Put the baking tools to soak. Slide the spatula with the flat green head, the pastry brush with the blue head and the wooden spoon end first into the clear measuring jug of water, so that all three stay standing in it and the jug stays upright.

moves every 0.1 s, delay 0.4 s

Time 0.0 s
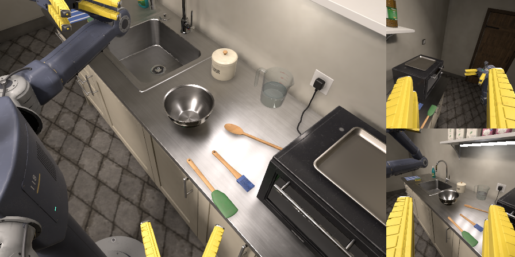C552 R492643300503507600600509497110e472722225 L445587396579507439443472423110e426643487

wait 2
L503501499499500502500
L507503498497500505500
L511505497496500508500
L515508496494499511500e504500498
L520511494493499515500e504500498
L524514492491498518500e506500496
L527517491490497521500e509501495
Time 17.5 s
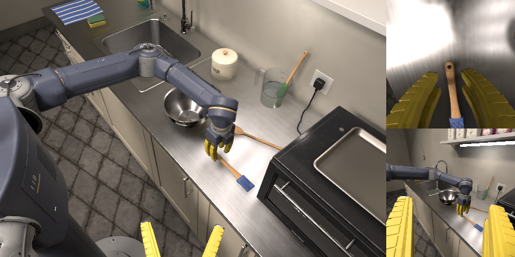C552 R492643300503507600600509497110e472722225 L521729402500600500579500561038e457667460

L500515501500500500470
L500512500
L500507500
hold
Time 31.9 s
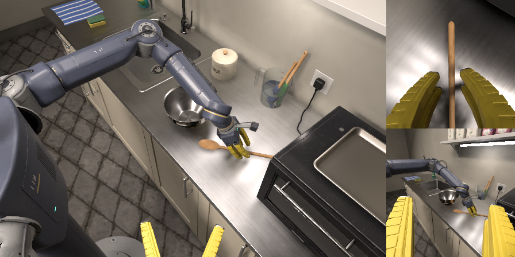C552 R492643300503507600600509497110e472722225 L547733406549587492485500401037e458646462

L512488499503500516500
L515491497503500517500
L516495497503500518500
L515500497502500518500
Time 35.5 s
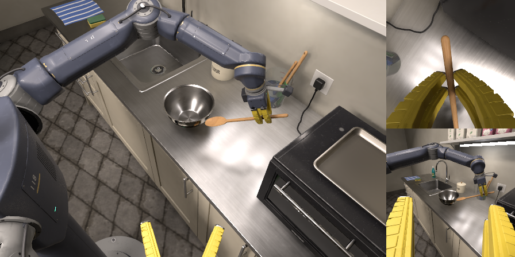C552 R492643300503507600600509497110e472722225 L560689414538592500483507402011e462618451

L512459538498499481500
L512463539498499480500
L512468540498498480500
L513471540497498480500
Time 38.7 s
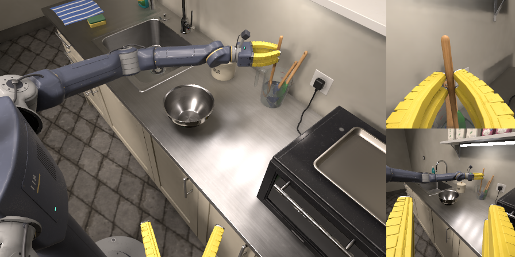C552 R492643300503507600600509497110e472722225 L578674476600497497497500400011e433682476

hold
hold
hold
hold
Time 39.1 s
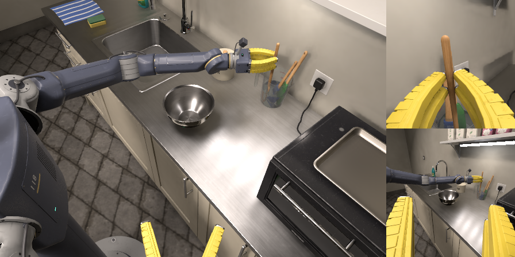C552 R492643300503507600600509497110e472722225 L577680476600495497497500400011e432687475

hold
hold
hold
hold
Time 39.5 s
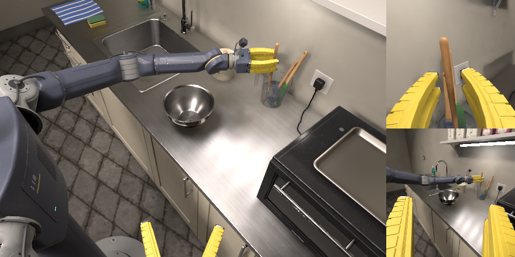C552 R492643300503507600600509497110e472722225 L577680476600495497497500400038e432687475

L489500500
L476499501500500501511
L464498502500499506500e467511514
L460495501500500512540e464498521
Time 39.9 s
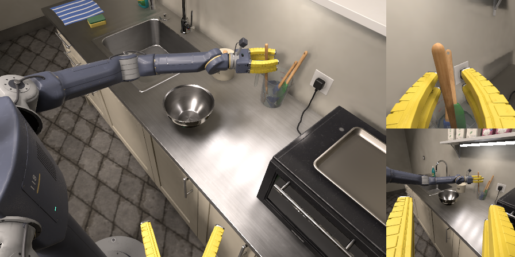C552 R492643300503507600600509497110e472722225 L577680476600495497497500400038e432687475

L460493500500501516540e466480526
L463491501500501517540e471466527
L467490500500500518540
L471489500501500518531
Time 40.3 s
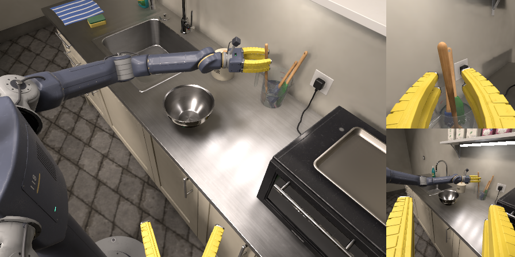C552 R492643300503507600600509497110e472722225 L568679476600499498498500400041e424691478

L475487501501501517500
L479487501500501517500
L484489500500501514500
L490492500500501510500
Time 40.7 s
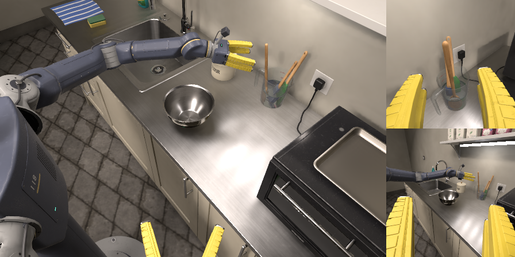C552 R492643300503507600600509497110e472722225 L553676477597523498498500400093e411680488

L495496500500500506500
hold
hold
hold
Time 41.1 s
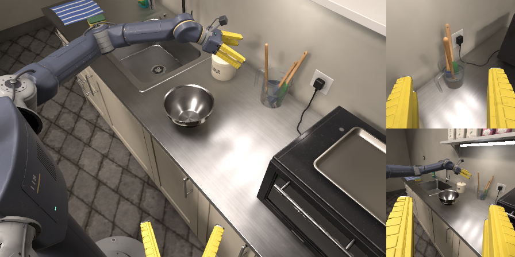C552 R492643300503507600600509497110e472722225 L543671477590544498498501400110e408666493

hold
hold
hold
hold
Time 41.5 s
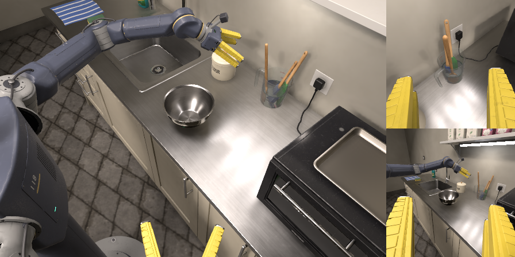C552 R492643300503507600600509497110e472722225 L542670477588548498498501400110e408664494

hold
hold
hold
hold
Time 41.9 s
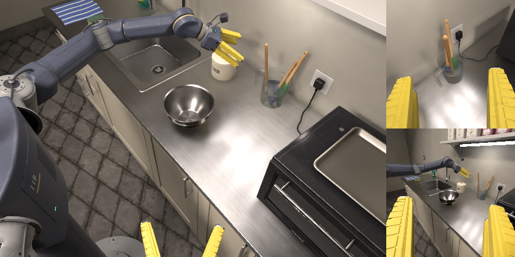C552 R492643300503507600600509497110e472722225 L542670477587548498498501400110e409664494

hold
hold
hold
hold
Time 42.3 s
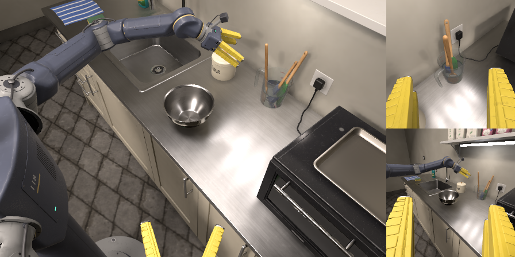C552 R492643300503507600600509497110e472722225 L542670477587548498498501400110e409664494

hold
hold
hold
hold
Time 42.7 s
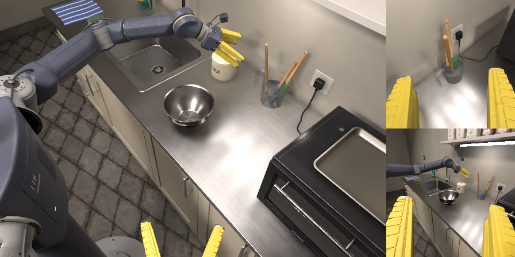C552 R492643300503507600600509497110e472722225 L542670477587548498498501400110e409664494

done
